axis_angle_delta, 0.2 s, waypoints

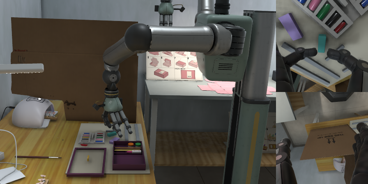R 279 -251 433, 0 0 -100, 0 100 0, 126, tips 0 -75 145, 23 74 147, 0 74 147, -23 74 147. L 511 129 37, -2 3 -100, 65 -76 -4, 17, tips 0 18 129, 23 -95 135, 0 -16 130, -23 -102 129. Base. Camera 385 1426 565, 1 -96 -27, -100 -2 3

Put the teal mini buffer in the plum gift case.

right position: 0.0 0.0 0.0
left position: -0.1 0.0 -0.3; rotation: 0.51 0.48 -0.71 0.1; gripper: 1.7; thumb: 0.0 0.0 0.0; index: 0.0 -0.4 -0.3; middle: 0.0 0.0 0.0; ring: 0.0 -0.1 0.0
base: 0.0 0.0 0.0
